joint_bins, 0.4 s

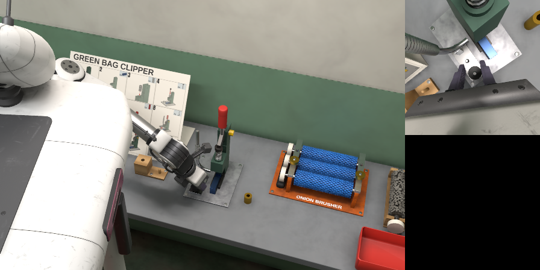R joints -13 95 117 128 -49 -63 90, 560 -312 33, 34 -27 -90, -62 -78 0, 34. Torso joints 654. Base. Camera -555 -386 1291, 73 4 -69, 6 -100 1

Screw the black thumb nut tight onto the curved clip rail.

125 126 130 140 136 121 119 75 128 128 128 128
